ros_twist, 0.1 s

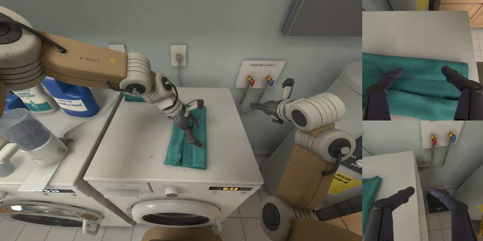R 529 -274 122, 78 -3 -63, -12 -99 -10, 30, tips 0 -24 146, 0 23 147. L 445 -40 59, 5 -54 -84, -100 -8 0, 74, tips 0 45 146, 0 -45 147. Base. Head 3 46. Camera 106 4 478, 69 4 -72, 5 -100 0

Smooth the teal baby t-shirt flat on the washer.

right_twist: {linear: {x: 0.000, y: 0.000, z: 0.000}, angular: {x: 0.00, y: 0.00, z: 0.00}}
right_gripper: {position: 0.030}
right_thumb: {thumb_x: 0.000, thumb_y: 0.000, thumb_z: 0.000}
right_index: {index_x: 0.000, index_y: 0.000, index_z: 0.000}
left_twist: {linear: {x: 0.052, y: -0.029, z: -0.052}, angular: {x: 0.04, y: 0.02, z: -0.34}}
left_gripper: {position: 0.074}
left_thumb: {thumb_x: 0.000, thumb_y: 0.000, thumb_z: 0.000}
left_index: {index_x: 0.000, index_y: 0.000, index_z: 0.000}
cmd_vel: {linear: {x: 0.000, y: 0.000}, angular: {z: 0.00}}
head: {pan: 0.00, tilt: 0.00}
